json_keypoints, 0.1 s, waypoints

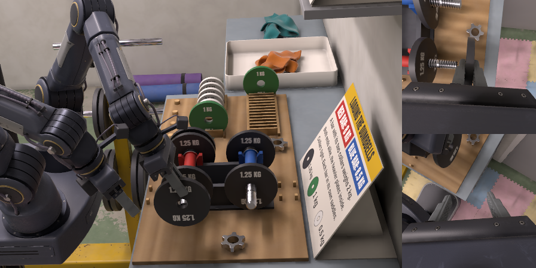R 328 -320 1072, 36 25 -90, 57 -82 0, 69. L 433 -187 1010, 44 0 -90, 0 -100 0, 13. Base. Camera 607 -1432 1853, -8 87 -49, 100 6 -7
{"right": {"points": [284.8, -350.0, 1179.6, 302.5, -283.2, 1072.0, 353.0, -355.9, 1071.5]}, "left": {"points": [380.5, -186.5, 1117.9, 432.9, -203.1, 1009.9, 432.8, -170.1, 1009.9]}, "base": [0.0, 0.0, 0.000]}

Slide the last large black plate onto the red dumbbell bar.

{"right": {"points": [284.9, -349.1, 1180.1, 302.0, -282.8, 1072.1, 352.9, -355.1, 1071.9]}, "left": {"points": [380.0, -175.3, 1084.6, 432.3, -188.2, 976.5, 432.2, -161.3, 976.6]}, "base": [0.7, -0.5, 0.000]}
